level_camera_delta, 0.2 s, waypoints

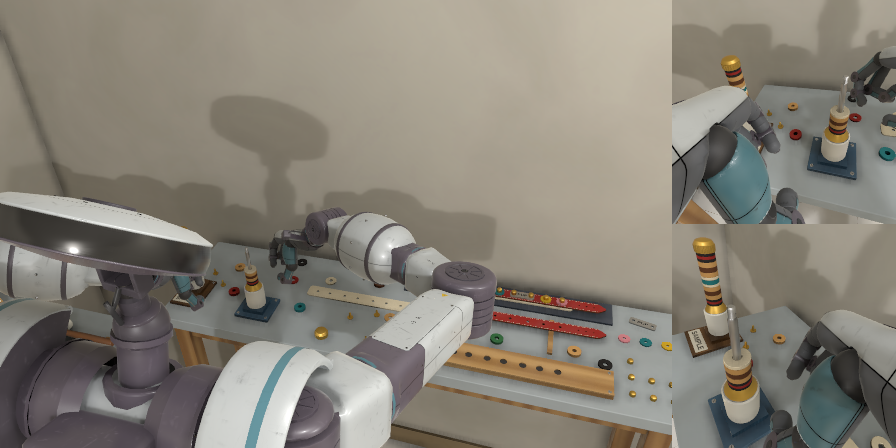R -227 1001 1242, -40 90 -15, -39 -2 92, 25, tips 24 26 134, 25 88 135, 9 54 89. L -398 951 1113, 42 91 8, 21 -1 -98, 29, tips 24 -24 133, 25 -92 135, 9 -54 93. Camera 1934, -4 57 82, 100 7 0

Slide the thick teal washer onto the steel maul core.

R537535489500519500505t500498501i499504500m500500503 L500500500500500500501t500500500i500500500m500500499
